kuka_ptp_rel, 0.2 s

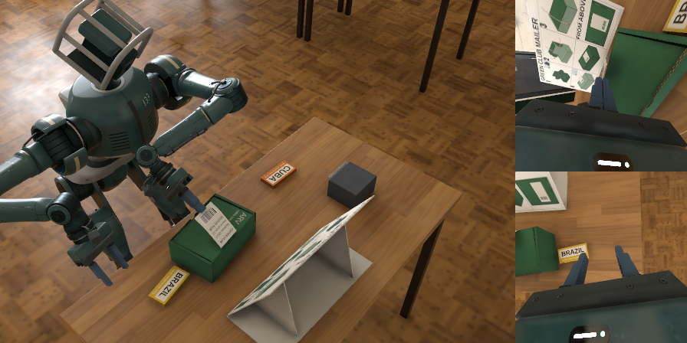R joints 134 82 -120 119 -94 68 27, 468 -353 189, 56 11 -82, 19 -98 0, 50. L joints 109 -2 -102 108 -126 100 27, 462 -54 176, 83 14 -54, -53 -8 -84, 0. Torso joints 259. Base. Camera 1270 -723 1331, -48 54 -70, 75 66 0

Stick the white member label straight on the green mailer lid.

R: PTP_REL {A1 -0.09, A2 -0.09, A3 -0.07, A4 0.03, A5 -0.11, A6 -0.11, A7 0.12}
L: PTP_REL {A1 0.15, A2 -1.07, A3 -2.64, A4 0.36, A5 0.03, A6 -1.37, A7 2.72}
